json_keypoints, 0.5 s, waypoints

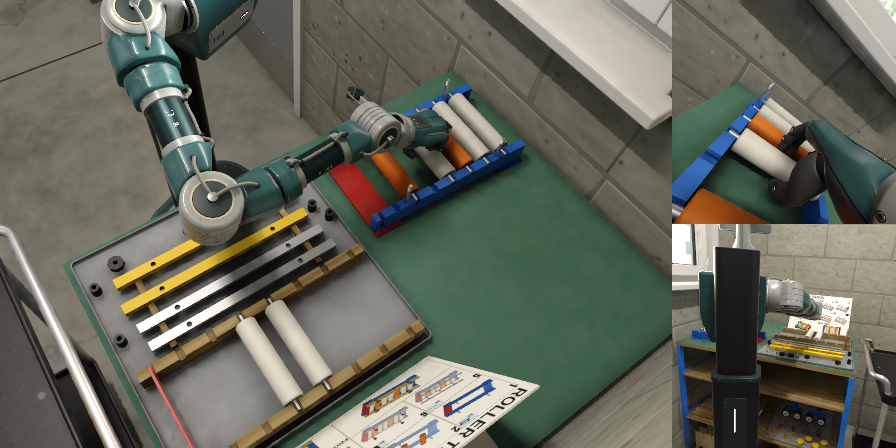R 516 114 55, 12 24 -96, 39 88 27, 42, tips 15 18 124, 24 75 125, 6 74 125, -10 43 56, -22 41 51. Base. Camera 746 -657 1013, -25 45 -86, 83 55 5
{"arm": {"points": [501.1, 84.7, 171.0, 503.7, 86.4, 47.1, 528.1, 140.8, 63.9], "thumb": [15.0, 17.7, 124.4], "index": [23.9, 74.7, 125.3], "middle": [6.2, 74.5, 124.7], "ring": [-10.0, 43.0, 55.6], "little": [-21.7, 41.5, 50.6]}, "base": [0.0, 0.0, 0.000]}

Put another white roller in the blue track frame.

{"arm": {"points": [502.6, 66.1, 242.1, 504.2, 67.2, 118.2, 528.8, 121.8, 134.6], "thumb": [15.0, 18.6, 124.4], "index": [22.9, 75.2, 125.4], "middle": [6.3, 75.7, 125.5], "ring": [-9.9, 40.0, 64.6], "little": [-20.7, 39.5, 58.6]}, "base": [-0.1, -0.1, 0.000]}
